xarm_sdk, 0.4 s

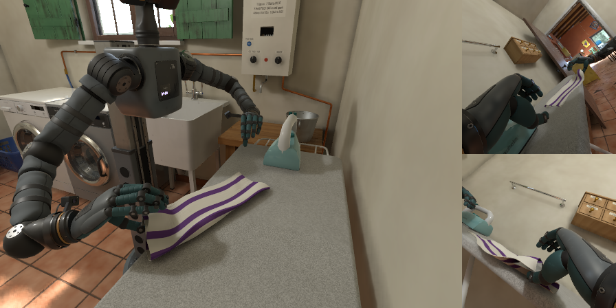R 339 -400 930, 77 49 -42, 35 22 91, 58, tips 15 9 125, 21 81 125, 4 84 125, -12 86 122, -28 88 110. L 393 15 949, 19 -78 -60, -14 58 -80, 35, tips 15 -21 124, 21 -72 125, 4 -72 125, -12 -72 122, -28 -75 109. Camera 607 -688 1230, -32 85 -42, 93 36 1
right.set_servo_cartesian([338.9, -400.0, 929.8, 114.8, 0.0, 122.4])
right.set_gripper_position(516)
right.move_thumb(15.4, 9.5, 124.6)
right.move_index(20.6, 81.2, 125.2)
right.move_middle(4.3, 84.3, 125.4)
right.move_ring(-12.3, 85.8, 121.7)
right.move_little(-27.6, 88.2, 109.6)
left.set_servo_cartesian([393.4, 14.8, 948.5, -126.6, 0.1, -166.4])
left.set_gripper_position(314)
left.move_thumb(15.0, -21.4, 124.2)
left.move_index(20.7, -71.7, 125.4)
left.move_middle(3.6, -72.0, 124.8)
left.move_ring(-12.2, -72.1, 121.7)
left.move_little(-27.5, -74.6, 109.2)

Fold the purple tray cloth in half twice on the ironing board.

right.set_servo_cartesian([337.6, -401.3, 927.0, 114.7, 0.0, 122.4])
right.set_gripper_position(401)
right.move_thumb(15.4, 15.7, 124.6)
right.move_index(20.6, 73.2, 125.2)
right.move_middle(4.4, 76.3, 125.4)
right.move_ring(-12.3, 77.8, 121.7)
right.move_little(-27.8, 90.3, 109.0)
left.set_servo_cartesian([393.5, 14.8, 948.5, -126.6, 0.1, -166.4])
left.move_thumb(14.9, -21.5, 124.2)
left.move_index(21.3, -72.3, 125.3)
left.move_middle(4.3, -71.8, 124.6)
left.move_ring(-12.0, -72.2, 121.5)
left.move_little(-27.1, -73.8, 109.5)
